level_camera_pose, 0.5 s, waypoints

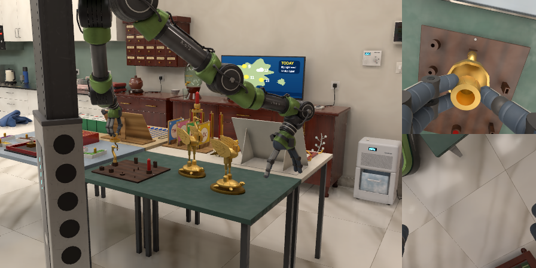R 305 446 1425, 0 100 0, 88 0 47, 126, tips 0 -75 146, 12 74 147, -12 74 147. L -470 461 2153, -2 100 -6, 45 6 89, 20, tips 0 18 145, 12 -19 146, -12 -20 146. Base. Camera 1377, 0 21 98, 100 -1 0
R576611606500600500588500547126t500500500i500500500m500500500 L383615788498600494545506589020t500500500i500500500m500500500 B500500500

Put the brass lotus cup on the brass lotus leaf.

L382615788488599493586514549005t500486495i500512496m500514495
